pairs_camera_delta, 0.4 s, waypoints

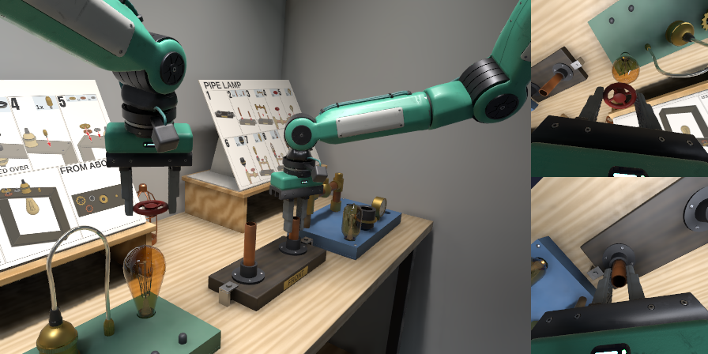R 62 106 901, -6 96 28, -85 10 -52, 21. L -169 41 603, -11 89 45, -96 2 -28, 50. Base. Camera 427, 5 -96 -27

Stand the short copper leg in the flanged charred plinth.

R: position x=+0 y=+1 z=+1 rotation rx=+0.2 ry=+0.0 rz=+0.9 grip=+31 | L: position x=+0 y=-1 z=+0 rotation rx=+0.0 ry=-0.2 rz=+0.0 grip=-9 | base forward=+0 left=+0 turn_left=+0.0
